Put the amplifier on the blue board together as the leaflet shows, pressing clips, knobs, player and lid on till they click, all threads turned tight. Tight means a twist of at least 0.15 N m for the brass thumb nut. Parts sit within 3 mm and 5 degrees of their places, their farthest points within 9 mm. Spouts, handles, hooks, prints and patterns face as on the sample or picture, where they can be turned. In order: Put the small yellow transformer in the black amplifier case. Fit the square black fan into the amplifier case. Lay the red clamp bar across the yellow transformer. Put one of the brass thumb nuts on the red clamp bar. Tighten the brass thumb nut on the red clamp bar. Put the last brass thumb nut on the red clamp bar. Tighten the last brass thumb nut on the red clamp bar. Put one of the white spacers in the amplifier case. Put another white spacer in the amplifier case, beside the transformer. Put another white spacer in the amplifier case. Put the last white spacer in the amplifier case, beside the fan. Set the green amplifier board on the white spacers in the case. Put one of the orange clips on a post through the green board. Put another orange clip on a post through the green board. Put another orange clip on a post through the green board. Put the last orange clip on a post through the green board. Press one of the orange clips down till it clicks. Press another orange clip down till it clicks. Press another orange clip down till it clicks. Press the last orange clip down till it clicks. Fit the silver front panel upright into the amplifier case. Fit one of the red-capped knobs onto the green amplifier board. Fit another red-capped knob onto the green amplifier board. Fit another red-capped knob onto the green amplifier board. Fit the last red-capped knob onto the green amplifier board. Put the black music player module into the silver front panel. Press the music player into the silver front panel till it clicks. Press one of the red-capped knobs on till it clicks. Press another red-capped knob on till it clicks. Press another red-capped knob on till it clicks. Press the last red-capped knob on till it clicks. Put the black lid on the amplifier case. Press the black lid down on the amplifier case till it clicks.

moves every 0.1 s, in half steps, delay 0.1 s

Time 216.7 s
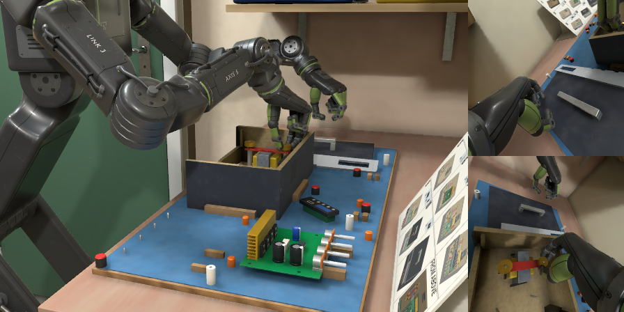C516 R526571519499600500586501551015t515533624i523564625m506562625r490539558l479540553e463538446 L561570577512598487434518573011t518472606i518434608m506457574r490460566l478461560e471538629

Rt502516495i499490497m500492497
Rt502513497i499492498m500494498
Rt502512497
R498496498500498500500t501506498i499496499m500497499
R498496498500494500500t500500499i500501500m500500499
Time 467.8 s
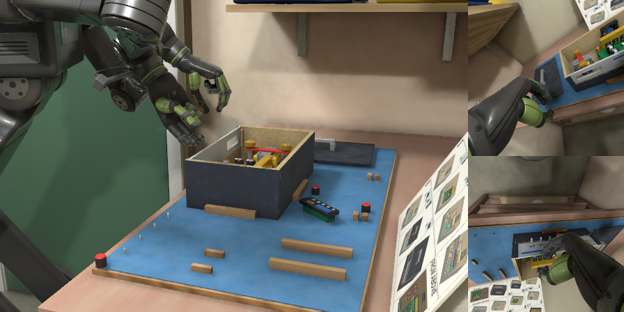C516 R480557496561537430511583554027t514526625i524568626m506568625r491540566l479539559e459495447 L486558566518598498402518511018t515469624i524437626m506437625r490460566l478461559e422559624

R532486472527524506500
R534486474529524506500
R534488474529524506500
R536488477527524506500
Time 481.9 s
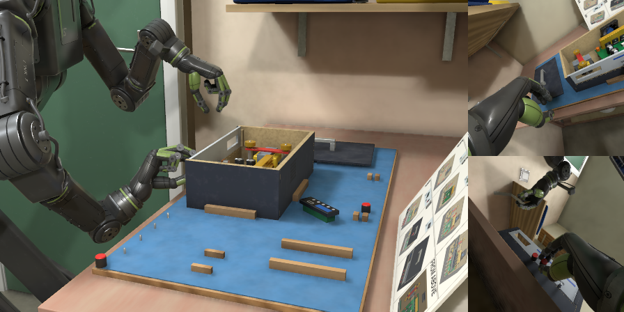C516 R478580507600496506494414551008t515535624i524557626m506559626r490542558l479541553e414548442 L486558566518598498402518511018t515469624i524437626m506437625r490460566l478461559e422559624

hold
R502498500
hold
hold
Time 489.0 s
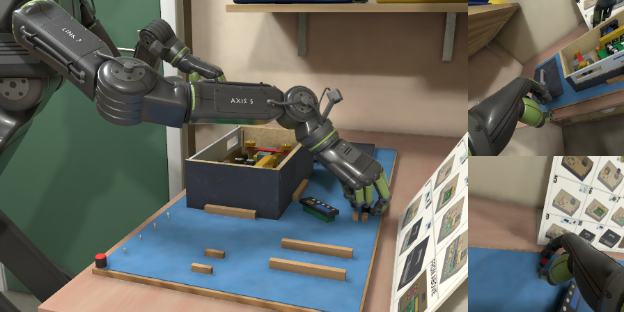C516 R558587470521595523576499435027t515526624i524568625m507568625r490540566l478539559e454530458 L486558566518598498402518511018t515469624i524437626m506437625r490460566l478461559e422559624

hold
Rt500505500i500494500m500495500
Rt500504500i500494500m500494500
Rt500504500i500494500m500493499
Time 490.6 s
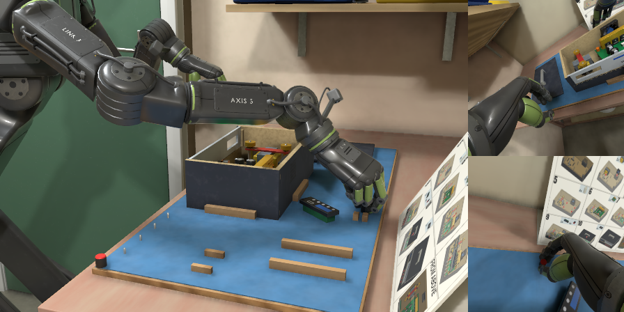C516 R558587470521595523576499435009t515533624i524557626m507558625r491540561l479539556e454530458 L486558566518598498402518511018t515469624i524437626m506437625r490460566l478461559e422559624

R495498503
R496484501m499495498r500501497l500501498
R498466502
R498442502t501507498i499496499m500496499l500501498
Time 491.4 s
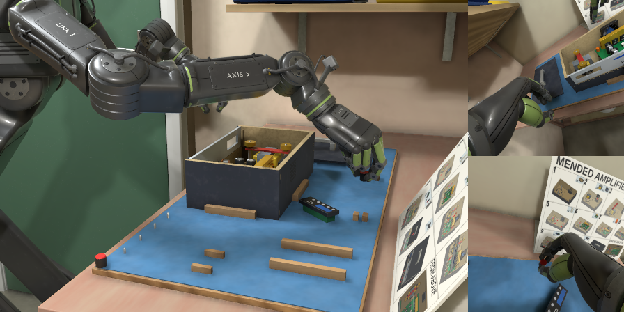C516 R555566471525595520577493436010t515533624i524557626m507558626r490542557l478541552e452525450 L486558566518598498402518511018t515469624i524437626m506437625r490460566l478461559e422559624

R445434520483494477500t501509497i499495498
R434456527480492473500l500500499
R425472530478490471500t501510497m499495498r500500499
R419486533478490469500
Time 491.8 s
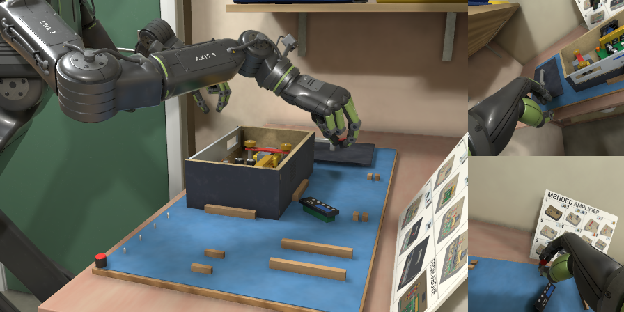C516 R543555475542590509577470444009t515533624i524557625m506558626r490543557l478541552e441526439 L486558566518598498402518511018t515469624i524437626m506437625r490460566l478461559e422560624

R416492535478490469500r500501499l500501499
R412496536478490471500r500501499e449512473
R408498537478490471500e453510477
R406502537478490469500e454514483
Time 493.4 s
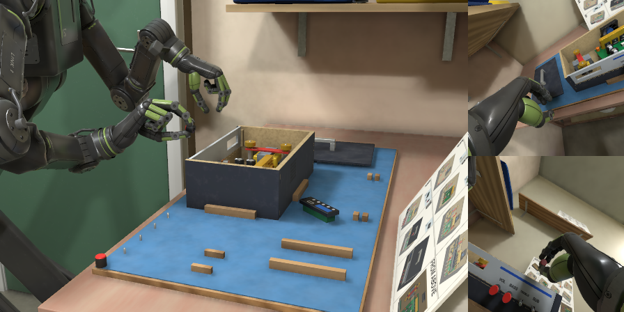C516 R471558501598518492519402506009t515533624i524557625m506557626r490543556l478542551e408543435 L486558566518598498402518511018t515469624i524437626m506437625r490460566l478461559e423559624

R470568514481492477500
R495580503486496484500
R515582496493496491500t501507499m500497499
R527560492497498495500r500499501l501499501
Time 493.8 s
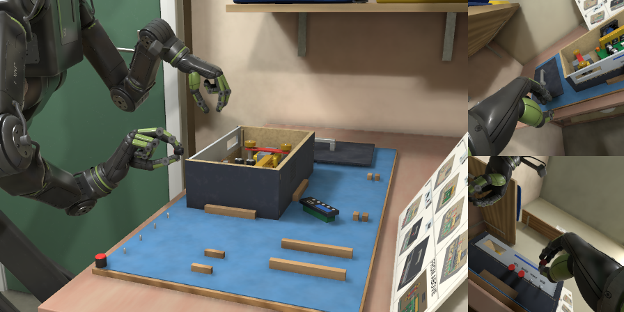C516 R468574502600504496505401516009t514533624i524557625m506557626r490543556l478542551e407550442 L486558566518598498402518511018t515469624i524437626m506437625r490460566l478461559e423559624

R528534490t501509498
R517514492t501510497m500496498
R506504499t501507498i499496499m500497499
hold
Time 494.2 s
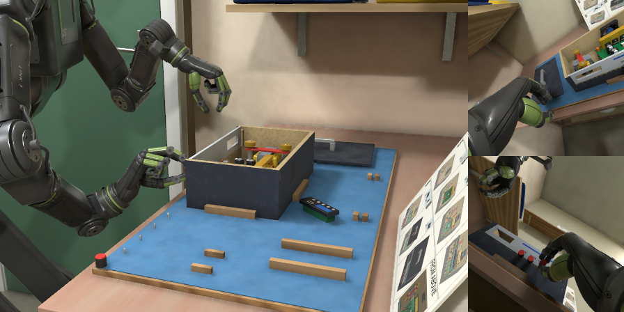C516 R473579501600504496504402517009t514533625i524557625m506557626r490542557l478541552e409551444 L486558566518598498402518511018t515469624i524437626m506437625r490460566l478461559e423559624

Rr500500501
Rl500500501
R500498500
hold
R504498501500502500500
R506500501
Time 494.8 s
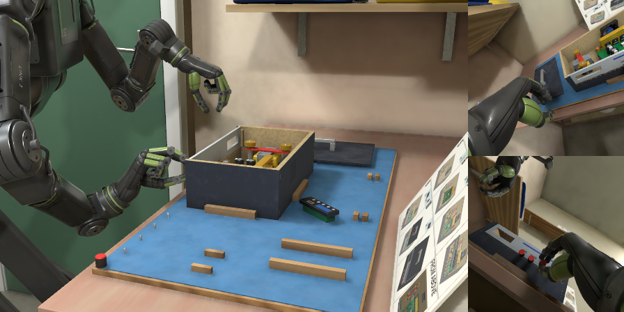C516 R473579500600504495505402517009t514533625i524557626m506558626r490542558l478541553e409551444 L486558566518598498402518511018t515469624i524437626m506437625r490460566l478461559e423559624

R508500501
R508498499
R506498499500502498500
R507498497
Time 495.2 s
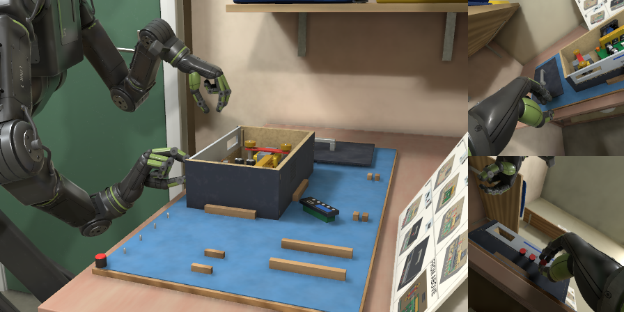C516 R475579500600504495505402517009t514533625i524557626m506558626r490542558l478541553e410552445 L486558566518598498402518511018t515469624i524437626m506437625r490460566l478461559e423559624

R504498499500500500500
R504498499
hold
hold
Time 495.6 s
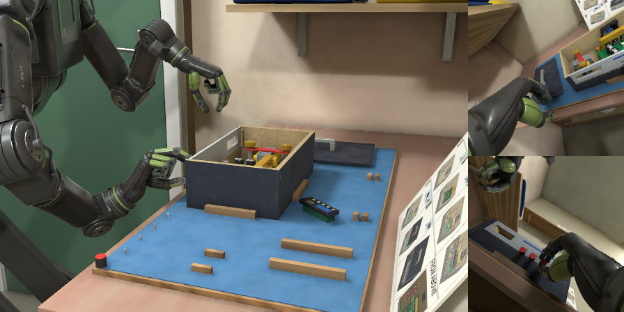C516 R476579500600504494504402517009t514533624i524557626m506558626r490542558l478541553e410552444 L486558566518598498402518511018t515469624i524437626m506437625r490460566l478461559e423559624

hold
R500498500
R502498500
R506498499
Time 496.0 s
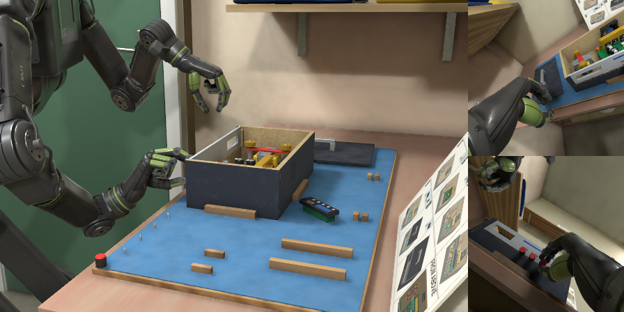C516 R476579500600504494505402517009t514533624i524557626m506558626r490542558l478541553e410552444 L486558566518598498402518511018t515469624i524437626m506437625r490460566l478461559e423559624

R508498497
R507498497
R504498499
Rt502508498i499494498m500496498
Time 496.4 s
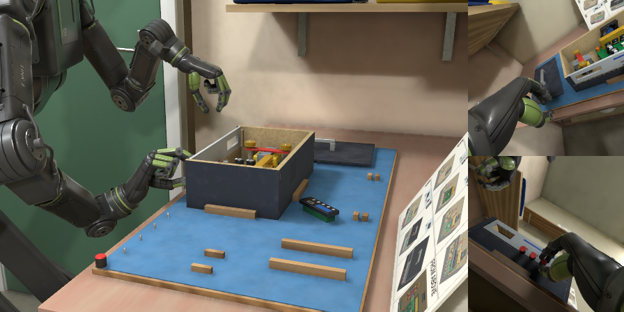C516 R477579499600504494505402517009t514533624i524557626m506558626r490542558l478541553e411551444 L486558566518598498402518511018t515469624i524437626m506437625r490460566l478461559e423559624

Rt502509498r500500499l501500499
Rt501510497m500496498
Rr500501498
Rl500501499
Ri498493498
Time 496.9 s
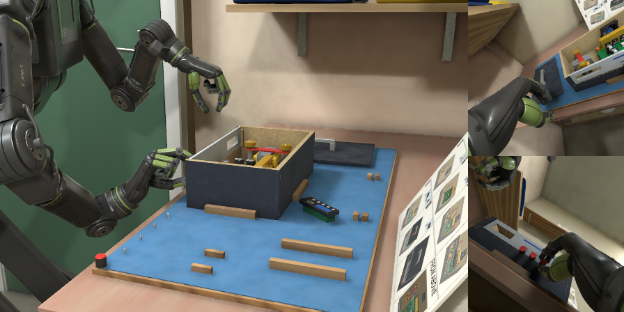C516 R477579499600504494505402517009t515534624i524557626m506557626r490543557l479541552e411551444 L486558566518598498402518511018t515469624i524437626m506437625r490460566l478461559e423559624

R500498500t501507498i499495498m500497499
Rt500502500i500498500m500499500l500499500
Rt500499500i500501500m500501500l500499501
Rt500497500i500503500m500503500
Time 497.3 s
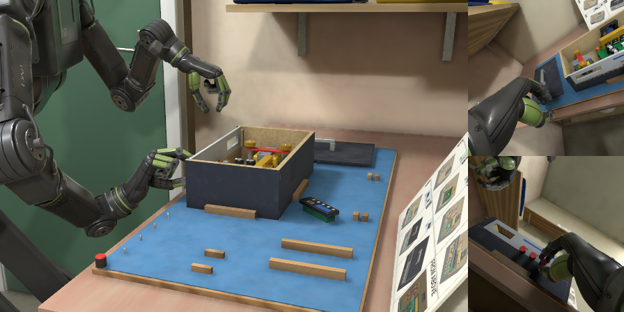C516 R477579499600504494505402517011t515532625i524558626m506558626r490543556l478541552e410551444 L486558566518598498402518511018t515469624i524437626m506437625r490460566l478461559e423559624

Rt500495500i500505500m500505500
Rt500494499i500509499m500509499r500499502l500500502
Rt500498500i500506500m500506500r500497504l500500503
Rm500502500r500499505l500500504
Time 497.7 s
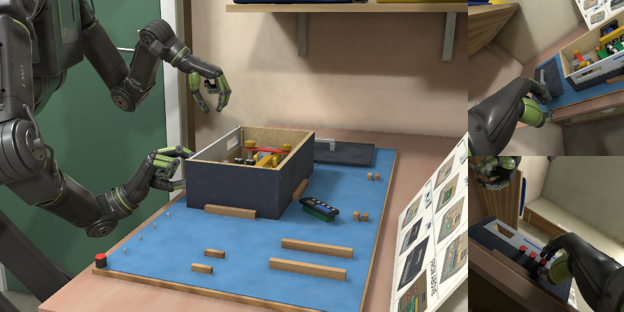C516 R477579499600504494505402517024t515527624i524566625m506566625r490542559l478541554e411551444 L486558566518598498402518511018t515469624i524437626m506437625r490460566l478461559e423559624

R497498504r500499503
R489498507i499499500r500500502l501498503
R479498507t500498500i499502500m500502500r500500502l501498503
R475492507500500502500r500500502
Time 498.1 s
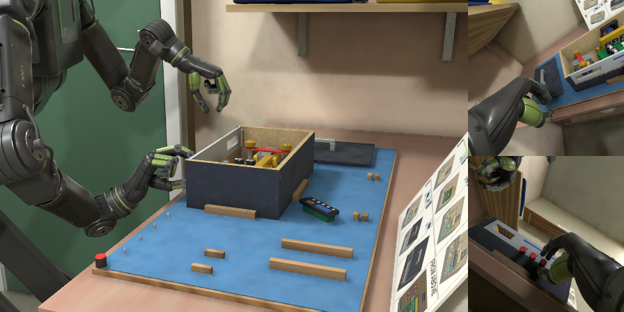C516 R475579500600504494505402517024t515527625i523566626m506566626r490541563l478539558e410552444 L486558566518598498402518511018t515469624i524437626m506437625r490460566l478461559e423559624

R477484503501502504500r500500502
R479464489503502508500r500500502
R484444473506502513500l500500501e493454451
R490430454511504520500r500500502e493434436
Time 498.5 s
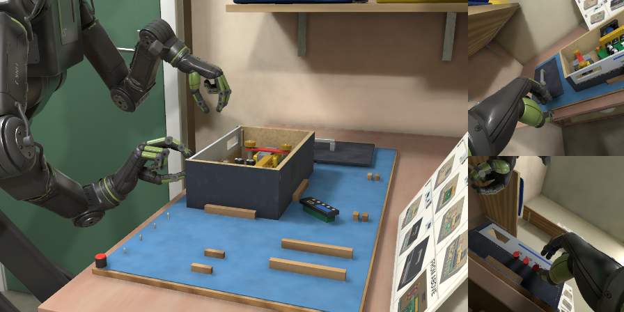C516 R471572497599510493511402514027t515526625i523568626m506568626r490541565l478539559e408546438 L486558566518598498402518511018t515469624i524437626m506437625r490460566l478461559e423559624

R497428439514506526500r500499501e489420432
R502438430516506531500
R504452428516508531500
R504466426516508531500
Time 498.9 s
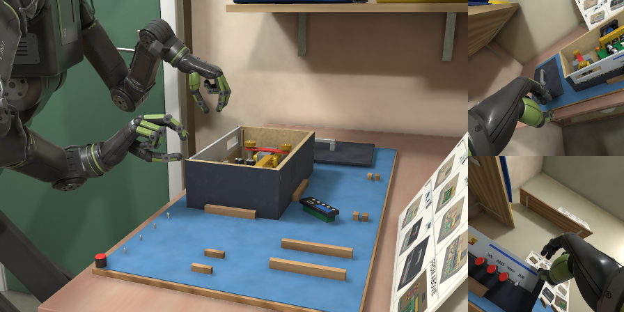C516 R472560482594533490533406502027t515526625i523568626m506568626r490540566l478539560e405527424 L486558565518598498402518511018t515469624i524437626m506437625r490460566l478461559e423560624

R504478426518508531500
R505486424518508531500
R503494424516508533500
R500498425516508533500
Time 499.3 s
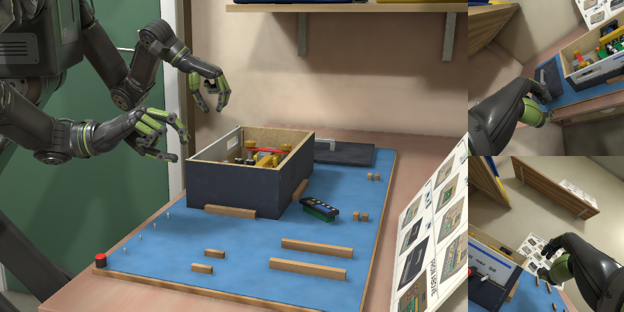C516 R472558465582556491555417488027t515526625i523568626m506568626r490540566l478539560e403505416 L486558565518598498402518511018t515469624i524437626m506437625r490460566l478461559e423560624

R498500429518508533500
R494502430516508533500
R489504434516510533500
R487506438516510533500
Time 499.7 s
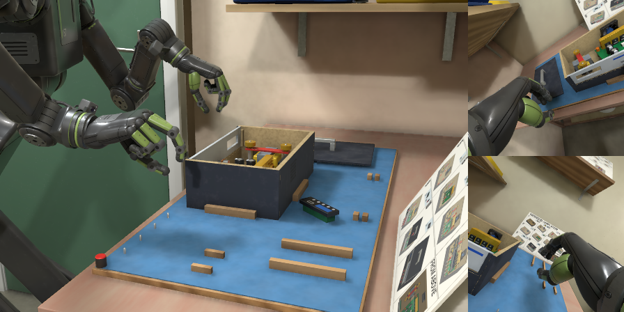C516 R471560450566575494572435475027t515526625i523568626m506568626r490540566l478539560e401483415 L486558566518598498402518511018t515469624i524437626m506437625r490460566l478461559e423560624

R482506439516510533500
R478508440516510533500
R476512444514508532500
R471514449513508534500
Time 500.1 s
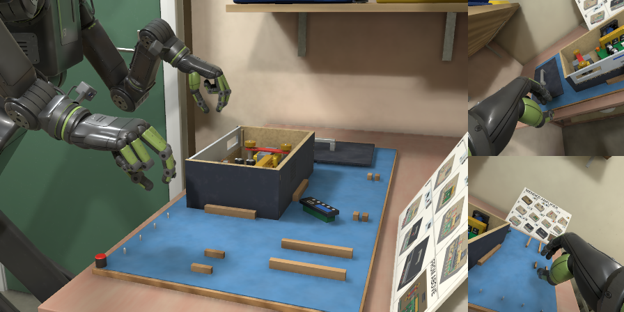C516 R466563437546589500583458463027t515526625i523568626m506568626r490540566l478539560e398466419 L486558566518598498402518511018t515469624i524437626m506437625r490460566l478461559e423560624

R465518451513510534500e480456515
R458524456513510534500e470474510
R452532457514510532500e469490506
R447542462514508530500e470508500
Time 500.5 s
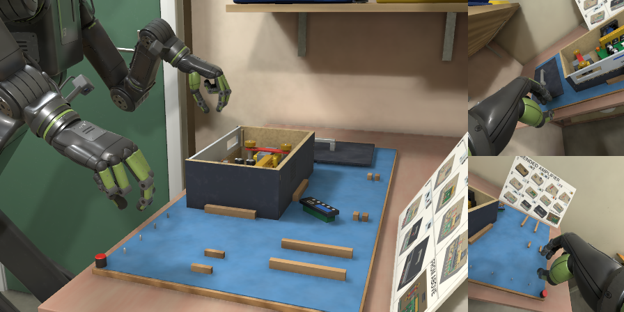C516 R456569427522597507587483453027t515526625i523568626m506568626r490540566l478539560e393460421 L486558566518598498402518511018t515469624i524437626m506437625r490460566l478461559e422560624

R448548468512506526500e471522492
R462546483508504517500e479532489
R479540493505502509500e490534488
R490522499
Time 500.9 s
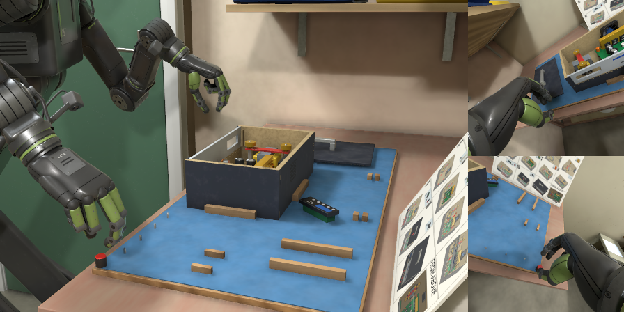C516 R448579422510599514586499449027t515526625i523568626m506568626r490540566l478539560e388466419 L485558565518598498402518511018t515469624i524437626m506437625r490460566l478461559e422560624

hold
hold
R500498502
R500500502
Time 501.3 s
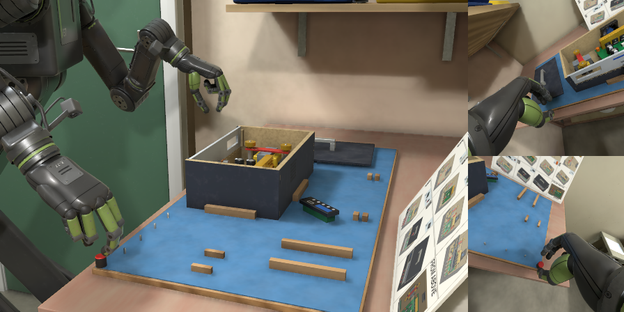C516 R447580422509599514586499450027t515526625i523568626m506568626r490540566l478539560e388466419 L486558566518598498402518511018t515469624i524437626m506437625r490460566l478461559e422559624

R500512502498500502500
R500524500
R502526500500500502500
R502518502
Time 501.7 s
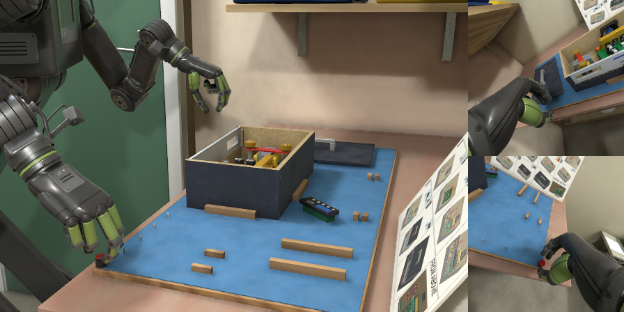C516 R447584422508599513586500450027t515526625i523568626m506568626r490540566l478539560e390470418 L486558566518598498402518511018t515469624i524437626m506437625r490460566l478461559e422559624

R499510504
hold
hold
Rt500506500i500493500m500494500
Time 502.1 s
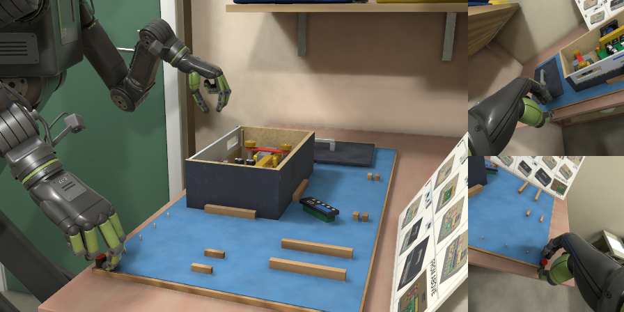C516 R447586422508599513586500450027t515526625i523568626m506568626r490540566l478539560e391471417 L486558566518598498402518511018t515469624i524437626m506437625r490460566l478461559e422559624

hold
Rt500505500i500493500m500494500
Rt500505500i500493500m500494500
Rt500505500i500493500m500494500
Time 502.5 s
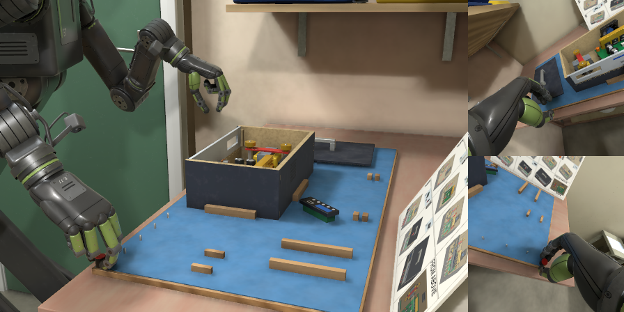C516 R447586422508599513586500450013t515532625i523560626m506560626r490540566l478539560e391471417 L486558566518598498402518511018t515469624i524437626m506437625r490460566l478461559e422559624

Rt500503500i500492499m500497499
Rt501504499i500497499
Rt501509497i499497498m500496498r500501498l501500498
Rr500500497
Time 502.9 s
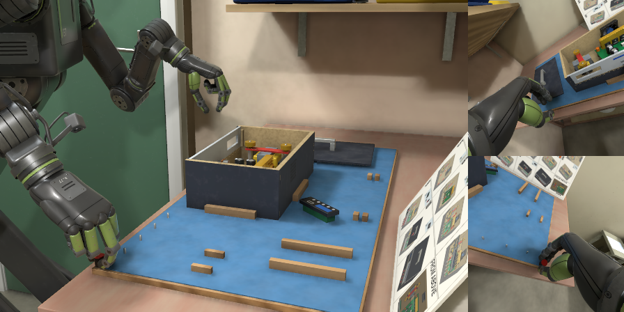C516 R447586422508599513586500450010t515533625i524556626m506559626r490540565l479539559e391471417 L486558566518598498402518511018t515469624i524437626m506437625r490460566l478461559e422559624

Rt501508498r500500497l501500497
Rt500507498r500500497
Rr500500497l500500497
hold
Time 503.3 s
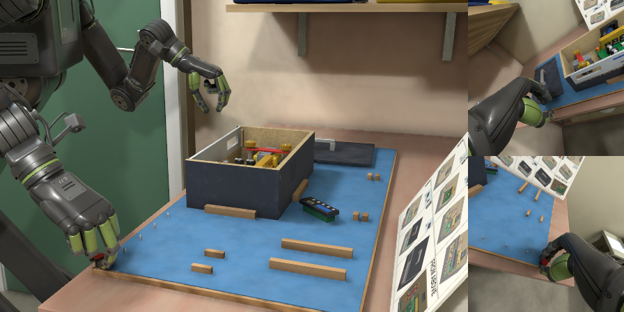C516 R447586422508599513586500450009t515533625i524557626m507559626r490540561l479539556e391471417 L486558566518598498402518511018t515469624i524437626m506437625r490460566l478461559e422559624

R500494502r500501498l500501498
R502480500
R504464501
R510444499498500498500r499501499l500501499
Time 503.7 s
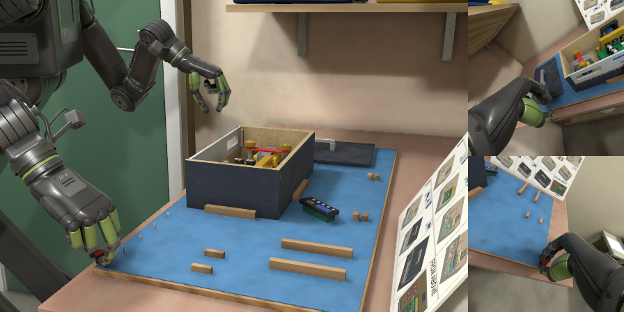C516 R448582422508599513586500450009t515533625i524557626m507559626r491541560l479540554e390468418 L486558565518598498402518511018t515469624i524437626m506437625r490460566l478461559e422559624

R520428501497500495500
R534420503495498493500
R545420508493496489500
R556428516489494480500e498472514
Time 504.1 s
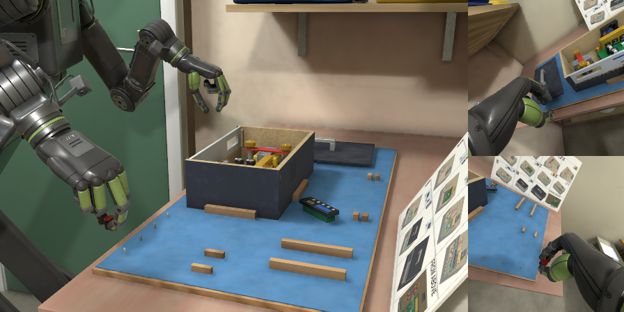C516 R455566422513599510587493451009t515533625i524557626m507559626r490542559l478541553e387457423 L486558566518598498402518511018t515469624i524437626m506437625r490460566l478461559e422559624

R559442525484494473500
R554458534482494471500
R547472541482494469500
R540484548480492469500
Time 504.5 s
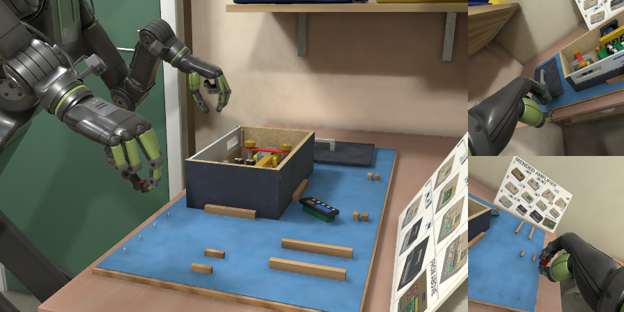C516 R468557428533595498585470457009t515533625i524557626m507559626r490542559l478541553e388460422 L486558566518598498402518511018t515469624i524437626m506437625r490460566l478461559e423560624

R535490553480492469500t501508498
R530494559480492469500
R526496562480492467500t501507498
R519500563482492469500
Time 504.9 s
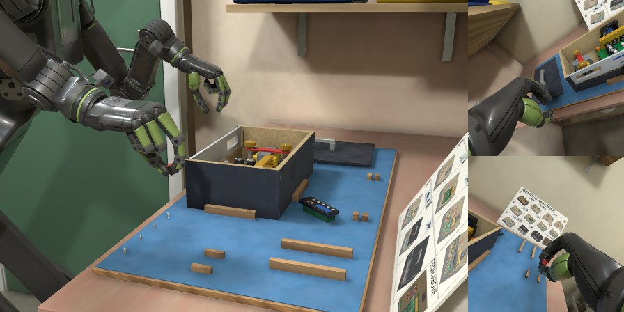C516 R475555440554583488578445469009t515533625i524557626m507559626r490542559l478541553e393474417 L486558566518598498402518511018t515469624i524437626m506437625r490460566l478461559e423560624

R517500565482494469500t501508498
R513502568480494469500t500507498r500501499
R508502572480494469500
R504502573480494469500t500508498l500500499
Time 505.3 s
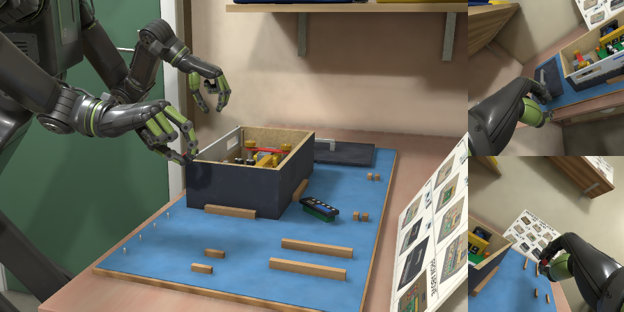C516 R479555454572566481564425482009t515533625i524557626m507558626r490542558l478541553e402494415 L486558566518598498402518511018t515469624i524437626m506437625r490460566l478461559e423560624

R500504575480494469500t500507498
R496504574480494469500
R491506576480492469500l501500500
R485510577480492469500
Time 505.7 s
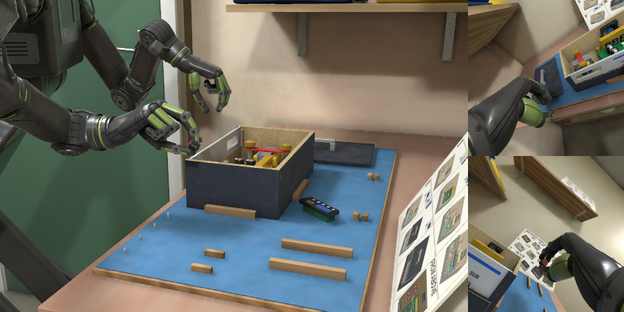C516 R479556470586545477545411497009t515533625i524557626m507559626r490542558l478541552e409516420 L486558566518598498402518511018t515469624i524437626m506437625r490460566l478461559e423560624

R481514574480494469500
R478522572480494469500
R474532571480492471500
R470548567480492473500e492578553
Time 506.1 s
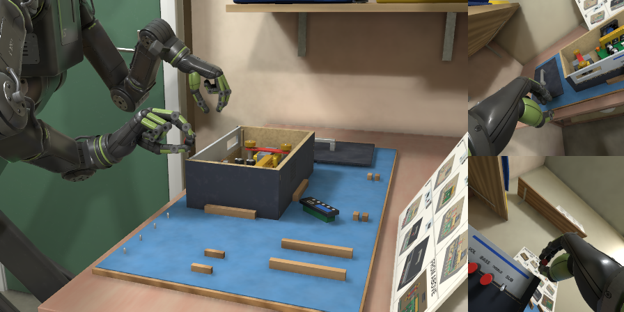C516 R474560486595520476524404512009t515533625i524557626m507558626r490542558l479541553e412535430 L486558566518598498402518511018t515469624i524437626m506437625r490460566l478461559e423560624

R468564556483494475500e472580559
R476572539489496480500e462570555
R488572525491496489500e463556549
R503552508495498495500e477534531
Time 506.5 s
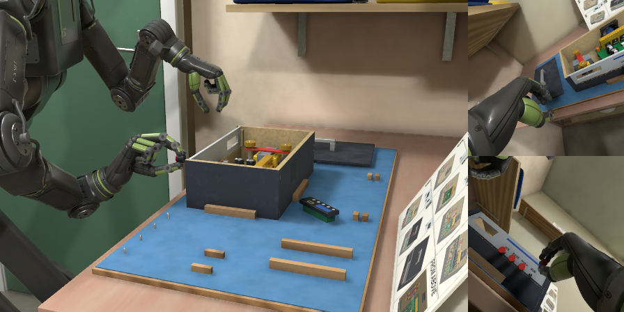C516 R469575495598504479509403523009t515533625i524557626m507558626r490542558l479541553e405550442 L486558566518598498402518511018t515469624i524437626m506437625r490460566l478461559e423559624

R512528498e490516517
R511510495
hold
hold
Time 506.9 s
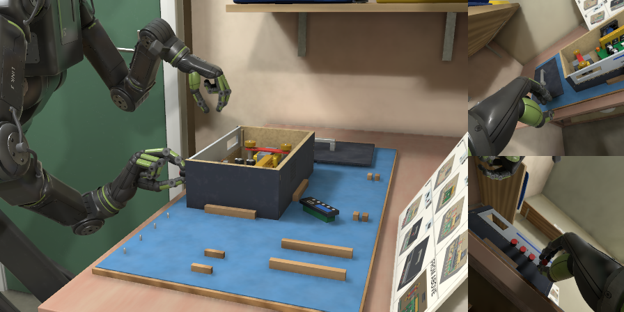C516 R471579494598503479508403523009t515533625i524557626m507558626r490542558l479541553e404552444 L486558566518598498402518511018t515469624i524437626m506437625r490460566l478461559e423559624

R500498502
R500498502
hold
R502500502500500498500
R504502501
R504500501498502498500
